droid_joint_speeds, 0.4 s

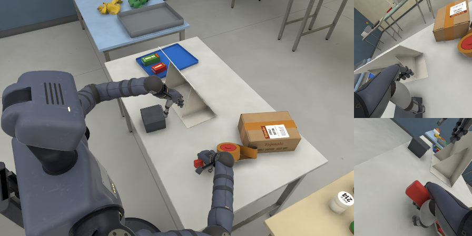R joints 50 13 -68 69 -103 59 136, 520 47 14, -5 0 -100, 7 100 0, 0, tips -7 21 121, 20 34 74, 5 31 75, -8 23 73, -18 24 77. L joints 36 53 -33 119 40 -94 57, 511 295 193, -8 -3 -100, -95 -29 9, 85, tips 15 3 125, 21 -96 126, 4 -97 125, -13 -97 122, -27 -95 107. Torso joints 708. Base. Camera 145 -411 1024, 32 59 -75, 86 -50 -3

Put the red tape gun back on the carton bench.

[-0.02, 0.04, -0.01, 0.12, -0.09, -0.04, 0.19, 1.00, 0.000, 0.000, 0.000, 0.000, 0.000, 0.000, 0.000, 0.000, 0.000, 0.000, 0.000, 0.000, 0.000, 0.000, 0.000, 0.00, 0.00, 0.00, 0.00, 0.00, 0.00, 0.00, 0.11, 0.000, 0.000, 0.000, 0.000, 0.000, 0.000, 0.000, 0.000, 0.000, 0.000, 0.000, 0.000, 0.000, 0.000, 0.000, 0.000, 0.000, 0.000, 0.000]
